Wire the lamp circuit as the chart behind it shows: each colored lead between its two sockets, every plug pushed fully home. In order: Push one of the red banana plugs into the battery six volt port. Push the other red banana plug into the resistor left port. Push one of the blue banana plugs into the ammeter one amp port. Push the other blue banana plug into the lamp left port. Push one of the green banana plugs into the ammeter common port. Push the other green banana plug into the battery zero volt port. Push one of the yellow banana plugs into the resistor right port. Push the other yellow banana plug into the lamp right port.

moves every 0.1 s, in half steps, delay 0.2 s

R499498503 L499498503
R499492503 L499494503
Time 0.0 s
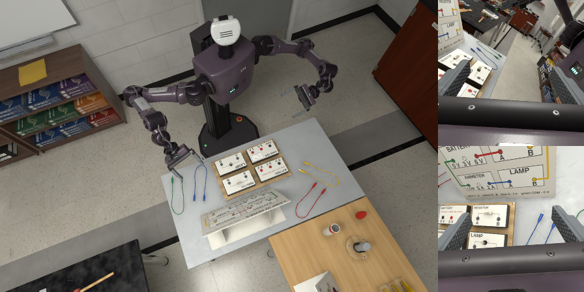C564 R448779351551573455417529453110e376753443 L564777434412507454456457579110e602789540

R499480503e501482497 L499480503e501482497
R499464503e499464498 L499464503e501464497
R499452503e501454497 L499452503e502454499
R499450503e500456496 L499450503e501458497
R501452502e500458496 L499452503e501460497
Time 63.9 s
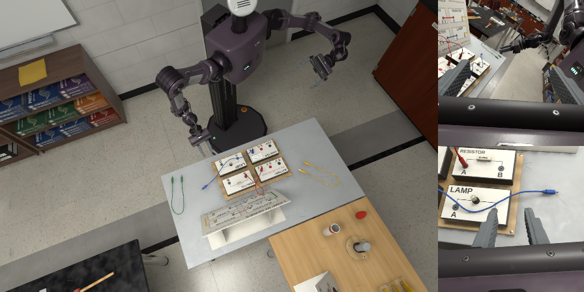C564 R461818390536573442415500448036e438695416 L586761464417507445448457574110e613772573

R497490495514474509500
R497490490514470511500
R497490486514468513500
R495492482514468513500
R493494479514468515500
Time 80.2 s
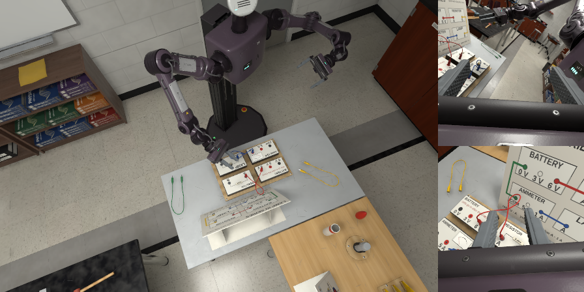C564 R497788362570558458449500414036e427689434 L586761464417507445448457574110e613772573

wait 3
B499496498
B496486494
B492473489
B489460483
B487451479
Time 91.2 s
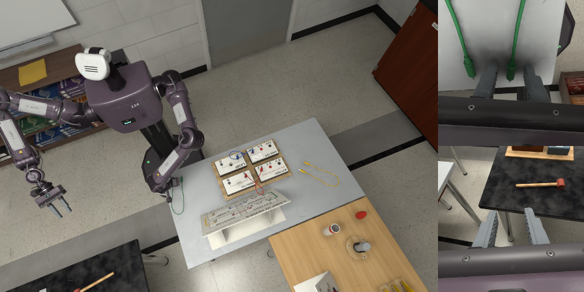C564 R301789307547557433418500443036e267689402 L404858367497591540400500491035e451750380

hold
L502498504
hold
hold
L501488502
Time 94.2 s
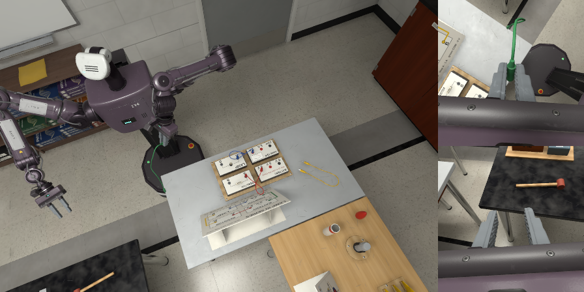C564 R301789307547557433418500443036e267690402 L423739372471591469428500569011e491703449

L520412508484526522500e504508525
L517418507484526522500
L514428506486526521500
L512438505487526523500
L508450503489526522500
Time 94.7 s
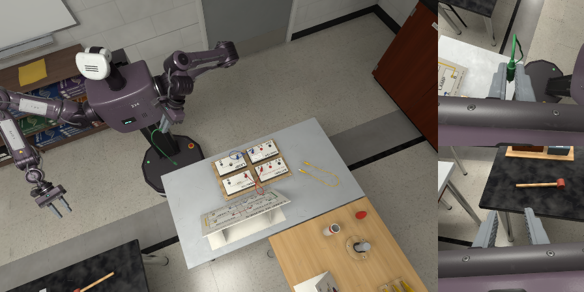C564 R301789307547557433418500443036e267689401 L429715374446577466447500585011e492706455

L505460504490522521500
L502476504494514514500
hold
hold
hold
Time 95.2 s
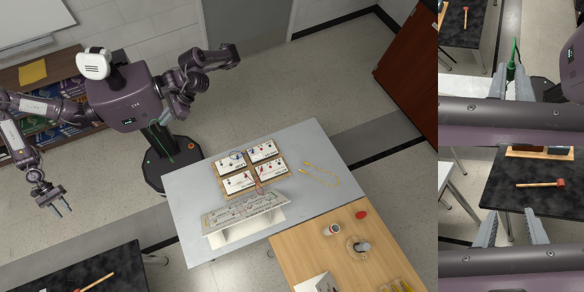C564 R301789307547558433418500443036e267689401 L430704374428564472464500593011e494708454

hold
hold
L499500503
hold
hold
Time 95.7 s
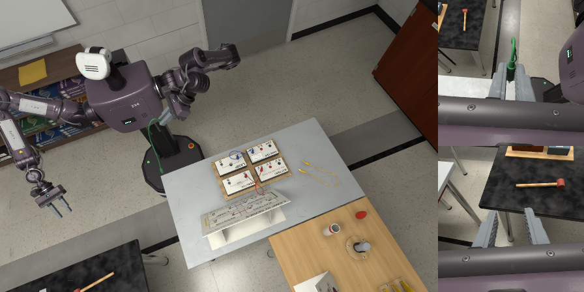C564 R301789307547557433418500443036e267689401 L430704374429564472464500593011e494708454

hold
hold
hold
hold
hold
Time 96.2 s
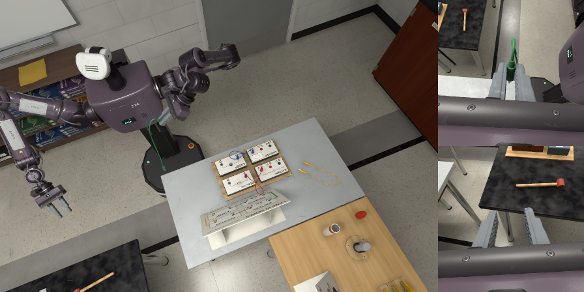C564 R301789307547557433418500443036e267689401 L430704374429564472464500593011e494708454

hold
hold
hold
hold
hold
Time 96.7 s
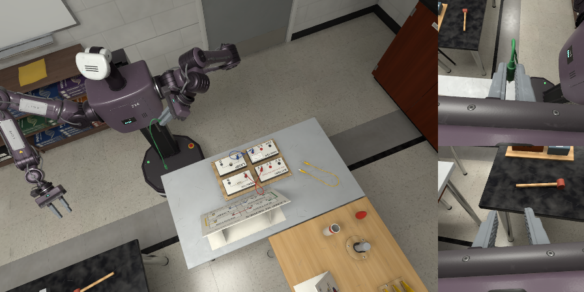C564 R301789307547557433418500443036e267689401 L430704374429564472464500593011e494708454

hold
hold
hold
hold
hold
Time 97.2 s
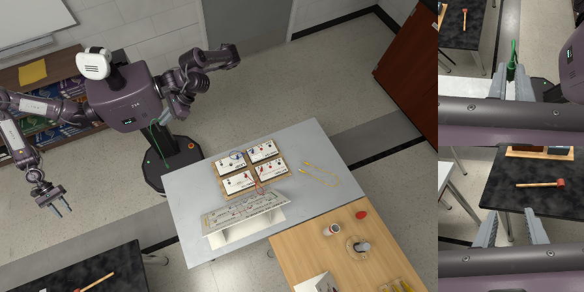C564 R301789307547557433418500443036e267689401 L430704374429564472464500593011e494708454

hold
hold
hold
hold
hold
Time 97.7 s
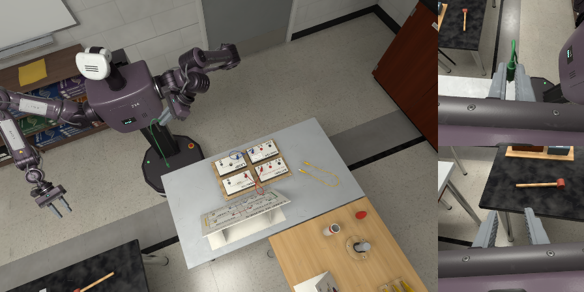C564 R301789307547557433418500443036e267689401 L430704374429564472464500593011e494708454

hold
hold
hold
hold
hold
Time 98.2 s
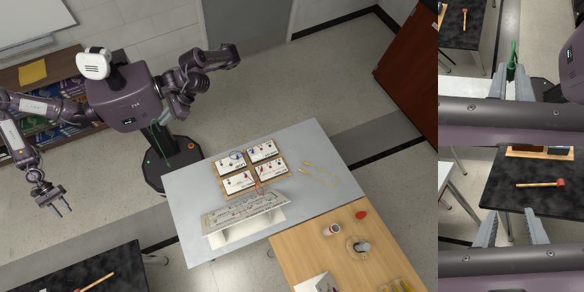C564 R301789307547557433418500443036e267689401 L430704374429564472464500593011e494708454

hold
hold
hold
B500501500
B501508504
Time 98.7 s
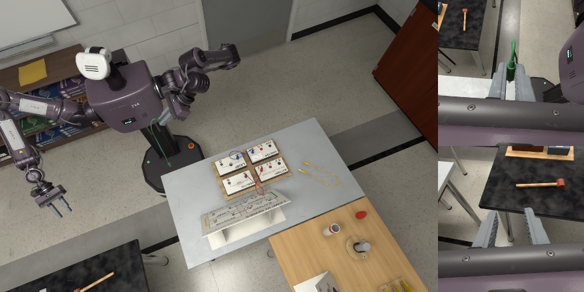C564 R301789307547557433418500443036e267689401 L430704374429564472464500593011e494708454

B501521512
B502536520
B503547525
B503553528
B503554529
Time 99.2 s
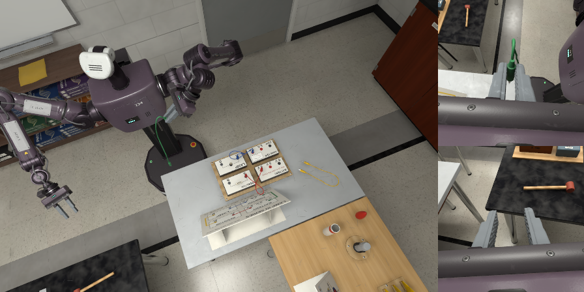C564 R316789307550557435420500439036e283689401 L442704380430565470460500592011e507709466

B503550527
B502540522
B501527515
B500513507
B501508505
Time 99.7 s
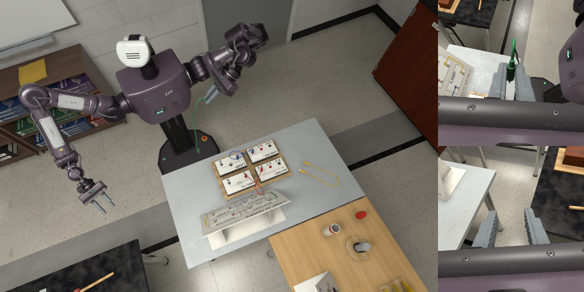C564 R357788312555558440427499432036e310690401 L476705397433564462451500587011e527708486

B504516509
B507531517
B510544523
B511553527
B511555528
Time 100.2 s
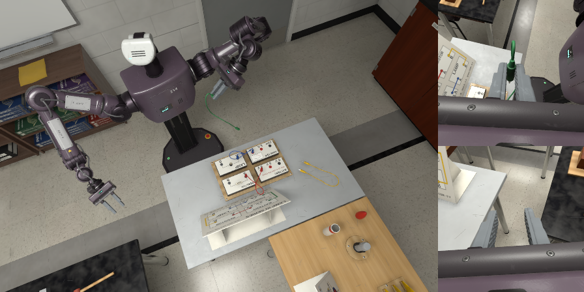C564 R371790312559557443430501429036e326689401 L485704402436565460448500585011e538708496

B510551526
B508541522
B506529515
B503515508
B503508505
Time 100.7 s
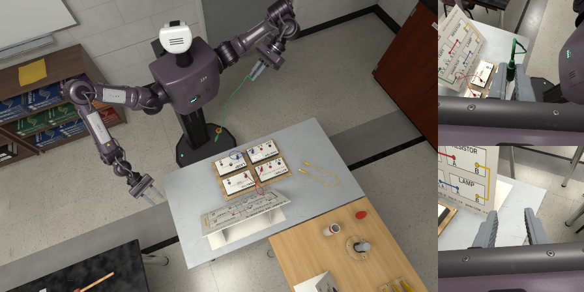C564 R414788321563558448437499423036e355690402 L520705422439564453440500580011e559708516

B506514509
B511528516
B515542523
B518551528
B519554530
